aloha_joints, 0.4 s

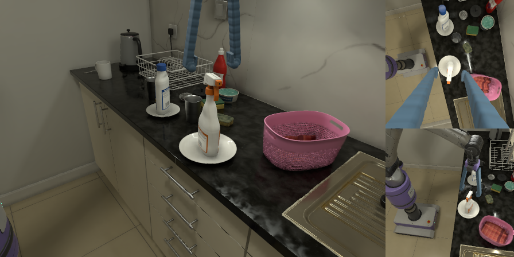R joints 11 28 85 0 67 -81, 740 -138 1161, 1 0 -100, 94 -34 1, 108. Torso joints 195. Camera 231 -682 1359, 55 68 -49, 78 -62 2
[0.191, 0.484, 1.480, 0.000, 1.169, -1.418, 0.57, 0.195]

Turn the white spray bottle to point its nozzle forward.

[0.193, 0.543, 1.598, 0.000, 0.992, -1.419, 0.57, 0.195]
